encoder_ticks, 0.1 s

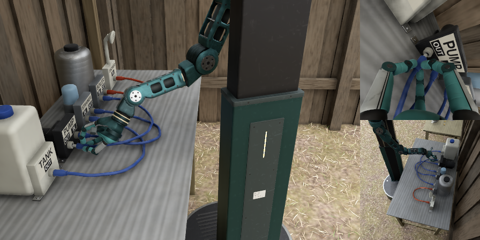R joints -99 19 60 23 -37 61, 28 567 46, 32 76 -57, 91 -7 41, 13, tips 0 -16 151, 10 6 148, -15 8 151. Torso joints 789. Base. Camera -1007 478 686, 85 -20 -49, -25 -97 -3
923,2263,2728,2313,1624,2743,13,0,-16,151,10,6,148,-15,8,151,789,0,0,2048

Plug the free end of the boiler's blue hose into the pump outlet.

922,2265,2723,2314,1630,2740,0,0,-3,145,2,-1,144,0,-6,141,789,0,0,2048
